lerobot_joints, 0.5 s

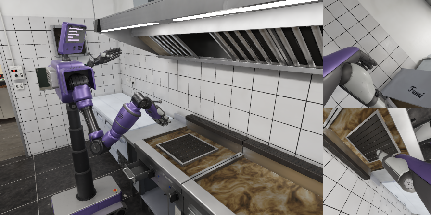R joints 2 26 49 124 -107 97 -24, 626 -664 1344, 92 37 12, 7 14 -99, 49, tips 98 182 130, 46 246 176, 8 268 178, -31 254 171, -69 211 155. L joints 20 28 26 140 50 -53 82, 654 436 1712, 61 -77 16, -70 -63 -34, 168, tips 26 19 216, 37 -182 218, 7 -183 219, -22 -184 213, -49 -181 180. Torso joints 714. Camera -252 -1957 1845, 51 80 -32, 84 -55 -3
{"right_j1.pos": 2.4, "right_j2.pos": 26.0, "right_j3.pos": 49.2, "right_j4.pos": 124.2, "right_j5.pos": -106.9, "right_j6.pos": 96.6, "right_j7.pos": -24.3, "right_grip.pos": 29, "right_thumb_x.pos": 97.6, "right_thumb_y.pos": 181.6, "right_thumb_z.pos": 129.6, "right_index_x.pos": 46.3, "right_index_y.pos": 245.7, "right_index_z.pos": 176.5, "right_middle_x.pos": 7.6, "right_middle_y.pos": 268.0, "right_middle_z.pos": 178.5, "right_ring_x.pos": -31.1, "right_ring_y.pos": 253.7, "right_ring_z.pos": 170.9, "right_little_x.pos": -69.0, "right_little_y.pos": 210.6, "right_little_z.pos": 154.8, "left_j1.pos": 20.4, "left_j2.pos": 28.4, "left_j3.pos": 25.8, "left_j4.pos": 139.5, "left_j5.pos": 49.7, "left_j6.pos": -53.1, "left_j7.pos": 82.1, "left_grip.pos": 100, "left_thumb_x.pos": 26.3, "left_thumb_y.pos": 18.5, "left_thumb_z.pos": 216.2, "left_index_x.pos": 36.9, "left_index_y.pos": -182.4, "left_index_z.pos": 218.3, "left_middle_x.pos": 7.0, "left_middle_y.pos": -183.0, "left_middle_z.pos": 219.2, "left_ring_x.pos": -21.9, "left_ring_y.pos": -184.0, "left_ring_z.pos": 212.7, "left_little_x.pos": -49.1, "left_little_y.pos": -180.8, "left_little_z.pos": 180.0, "t1.pos": 714.4}

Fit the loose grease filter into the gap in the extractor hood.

{"right_j1.pos": -0.6, "right_j2.pos": 22.7, "right_j3.pos": 48.5, "right_j4.pos": 116.0, "right_j5.pos": -111.2, "right_j6.pos": 94.1, "right_j7.pos": -23.6, "right_grip.pos": 29, "right_thumb_x.pos": 97.6, "right_thumb_y.pos": 181.7, "right_thumb_z.pos": 129.5, "right_index_x.pos": 46.6, "right_index_y.pos": 250.1, "right_index_z.pos": 170.2, "right_middle_x.pos": 7.8, "right_middle_y.pos": 267.4, "right_middle_z.pos": 179.0, "right_ring_x.pos": -31.0, "right_ring_y.pos": 253.0, "right_ring_z.pos": 171.5, "right_little_x.pos": -70.2, "right_little_y.pos": 214.8, "right_little_z.pos": 149.0, "left_j1.pos": 20.4, "left_j2.pos": 28.3, "left_j3.pos": 25.8, "left_j4.pos": 139.5, "left_j5.pos": 49.7, "left_j6.pos": -53.0, "left_j7.pos": 82.0, "left_grip.pos": 100, "left_thumb_x.pos": 26.3, "left_thumb_y.pos": 18.5, "left_thumb_z.pos": 216.2, "left_index_x.pos": 36.9, "left_index_y.pos": -182.4, "left_index_z.pos": 218.3, "left_middle_x.pos": 7.0, "left_middle_y.pos": -183.0, "left_middle_z.pos": 219.2, "left_ring_x.pos": -21.9, "left_ring_y.pos": -184.0, "left_ring_z.pos": 212.7, "left_little_x.pos": -49.1, "left_little_y.pos": -180.8, "left_little_z.pos": 180.0, "t1.pos": 714.3}
